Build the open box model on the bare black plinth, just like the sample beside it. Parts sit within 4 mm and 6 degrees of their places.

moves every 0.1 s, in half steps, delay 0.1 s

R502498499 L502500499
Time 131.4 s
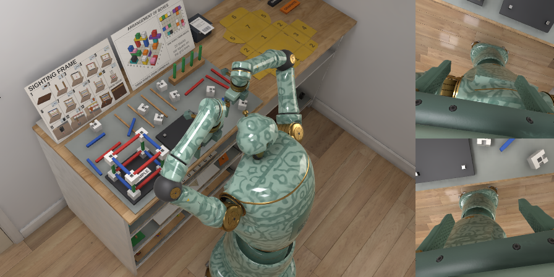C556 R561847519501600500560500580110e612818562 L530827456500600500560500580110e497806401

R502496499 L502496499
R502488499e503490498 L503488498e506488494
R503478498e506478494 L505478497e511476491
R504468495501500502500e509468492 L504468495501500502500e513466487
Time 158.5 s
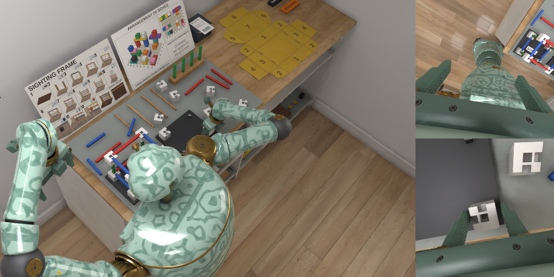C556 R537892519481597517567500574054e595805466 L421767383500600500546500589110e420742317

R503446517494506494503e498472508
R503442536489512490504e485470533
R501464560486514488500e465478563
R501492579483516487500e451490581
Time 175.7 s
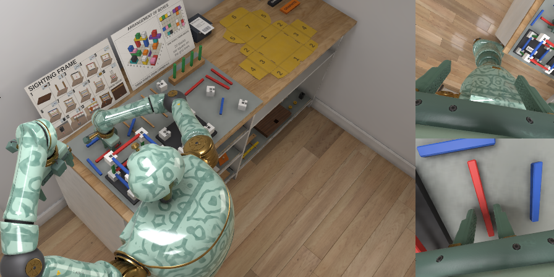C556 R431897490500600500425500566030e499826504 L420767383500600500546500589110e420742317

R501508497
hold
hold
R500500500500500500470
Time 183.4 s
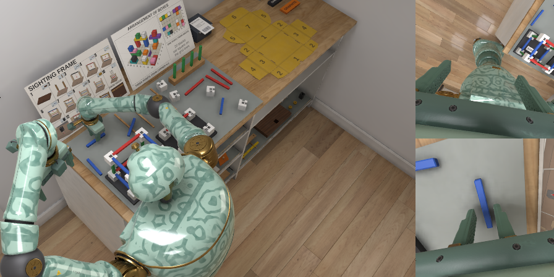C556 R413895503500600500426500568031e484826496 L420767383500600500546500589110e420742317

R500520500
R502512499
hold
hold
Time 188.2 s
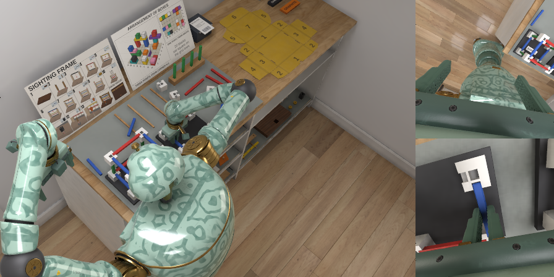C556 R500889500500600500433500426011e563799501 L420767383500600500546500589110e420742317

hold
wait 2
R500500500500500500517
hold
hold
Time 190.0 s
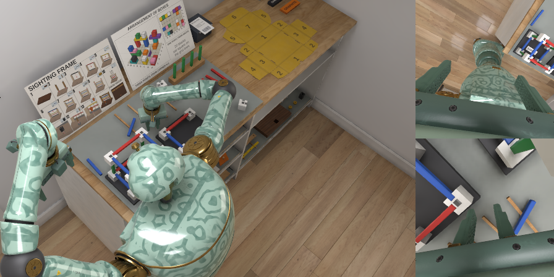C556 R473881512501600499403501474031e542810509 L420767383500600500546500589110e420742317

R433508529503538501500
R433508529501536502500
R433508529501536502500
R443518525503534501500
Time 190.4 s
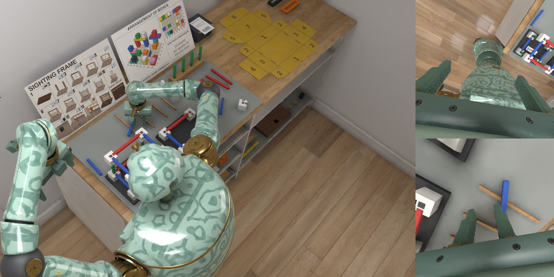C556 R457883518501600499400501503031e528816510 L420767383500600500546500589110e420742317

R459530520502528499500
R477528512500518500500
R491514505501508502500
hold
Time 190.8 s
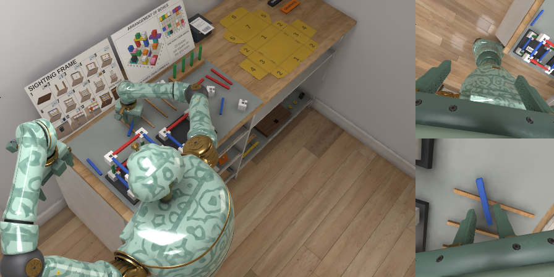C556 R451888521501600499402501518031e520819509 L420767383500600500546500589110e420742317

hold
hold
hold
R501514497
R501530497
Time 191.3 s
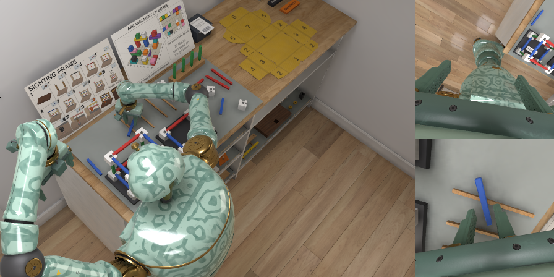C556 R451890521501600500402501518031e520820509 L420767383500600500546500589110e420742317

R501534497
R500530500
R500522500
R500510500
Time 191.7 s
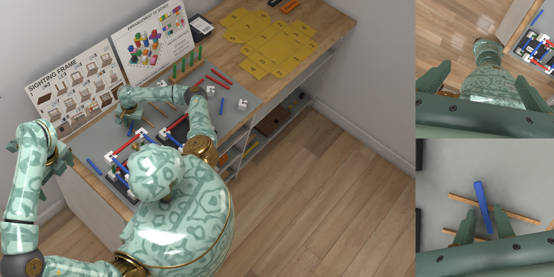C556 R451896521501600499402501518031e519823509 L420767383500600500546500589110e420742317

R502504499
hold
hold
R500500500500500500469
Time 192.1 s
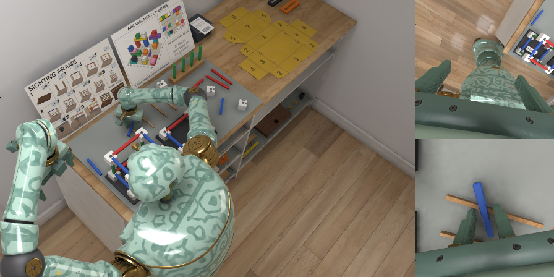C556 R451897521501600499402501518031e519823509 L420767383500600500546500589110e420742317

hold
hold
R502498499
R502494499
R500480500
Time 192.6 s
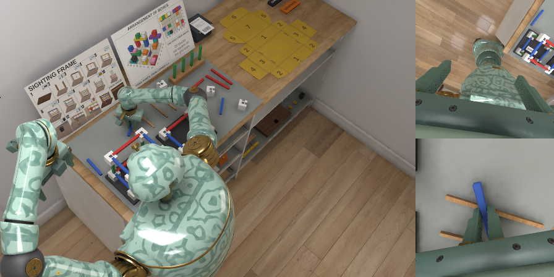C556 R451897521501600499402501518011e519823509 L420767383500600500546500589110e420742317

R500462500
R500456500
R500460500
R502476499
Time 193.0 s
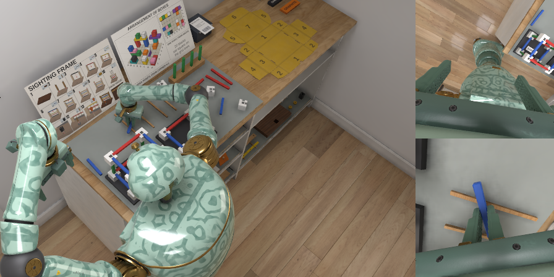C556 R451889521501600500402501518011e521820509 L420767383500600500546500589110e420742317

hold
hold
R500500500
R500498500 L502498499
R500490500e500490500 L502490499e504492500
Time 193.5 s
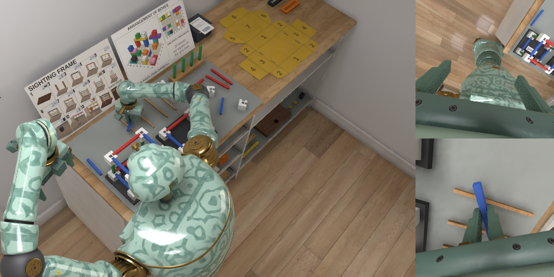C556 R451888521501600499402501518011e521819510 L420767383500600500546500589110e420742317

R500476500e501482497 L503476498e508476498
R502462499e503474493 L503464498e510462497
R502452499e503468493 L503454498e513454499
R499446498e503466493 L502446499e517452501
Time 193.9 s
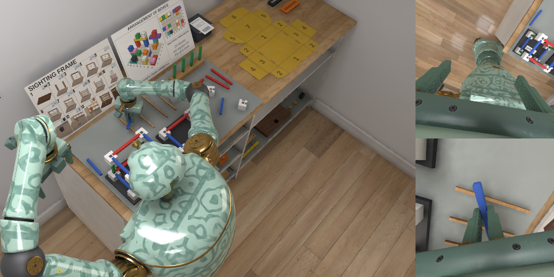C556 R451881521501600499402501518011e521814509 L421761383500600500546500589110e423734317

R501454497e501468495 L500452500e512456500
R502458499e501466495 L500458500e509458499
R500460500e501466495 L500460500e506458499
R500460500e499466494 L502460499e506458499
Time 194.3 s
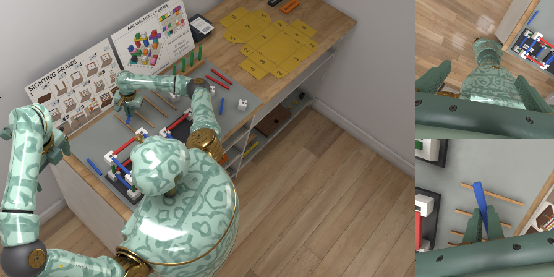C556 R451871521501600499402501518011e521806507 L421750383500600500546500589110e425724317

R500458500e500466496 L499460498e506458499
R502462499e501466495 L499460498e506460499
R500460500e500466496 L500460500e506458499
R500466500e499470494 L500466500e500462500
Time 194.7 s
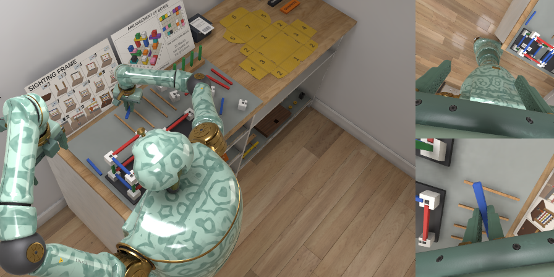C556 R451862521501600500402501518011e521798506 L421741383501600500546500589110e427714317

R501480497e499478494 L498478501e493472497
Re500492496
hold
hold
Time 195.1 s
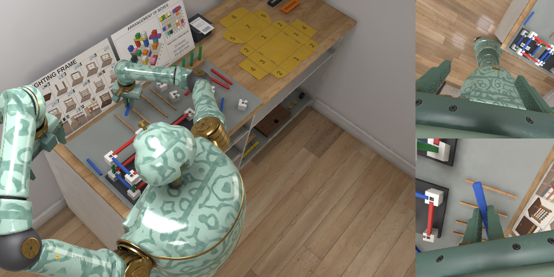C556 R451858521501600500402501518011e521796505 L420738383501600500546500589110e426711317

hold
hold
hold
R500498500 B499498501
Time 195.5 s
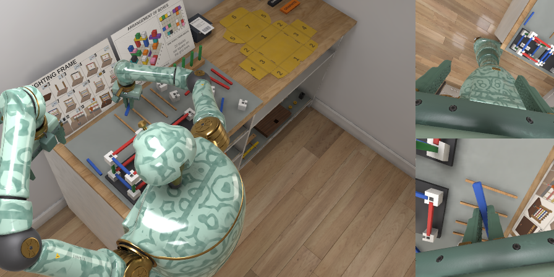C556 R451858521501600500402501518011e521796505 L421738383500600500546500589110e426711317

B497496502
B495493504
B493491506
B492489507
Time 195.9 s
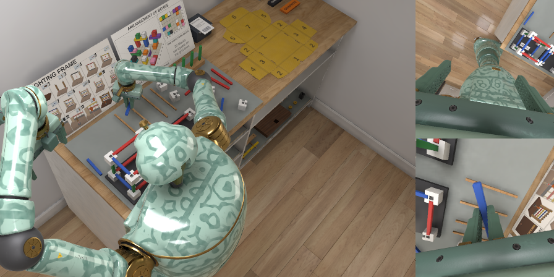C556 R452858522501600500401501517011e522796507 L423738384501600500545500589110e430711318

B490486508
B488483510
B487481511
B486480512
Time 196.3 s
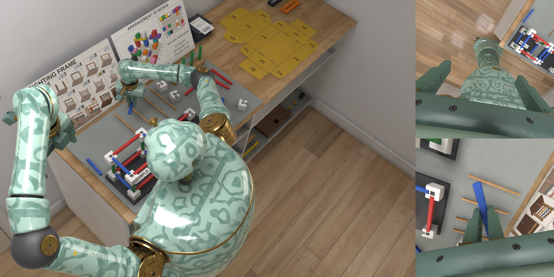C556 R455858524501600500401501514011e526796511 L429738385501600500542500591110e439711320

B484478514
B482475515
B481473516
B480471517
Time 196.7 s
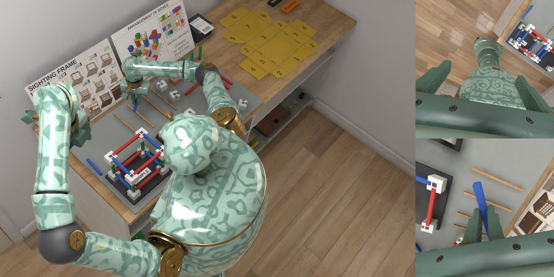C556 R460858527501600500400501510011e531796518 L440738387501600500538500592110e453711323

B479469518
B478468519
B478468519
B477466520
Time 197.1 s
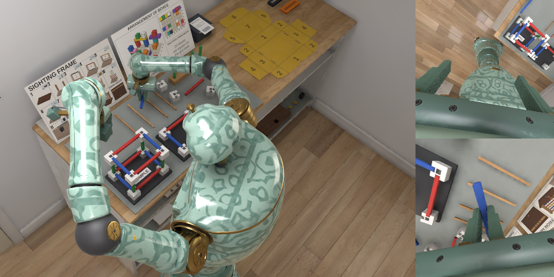C556 R467858533501600500400501503011e538796528 L456737393500600500532500595110e471711328

B475465521
B474464522
B475463522
B475462522
